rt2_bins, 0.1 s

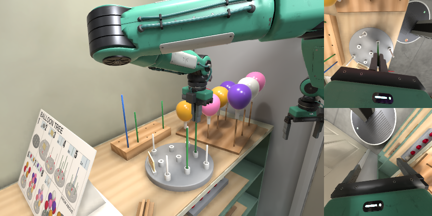R 202 -99 121, 0 0 -100, 50 87 0, 110. L 419 259 214, 0 1 -100, -98 -20 0, 6. Base. Camera -136 722 569, 80 -45 -39, -51 -86 -5

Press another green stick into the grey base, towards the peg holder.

0 128 128 128 128 128 128 0 128 128 126 128 128 128 255 128 128 128
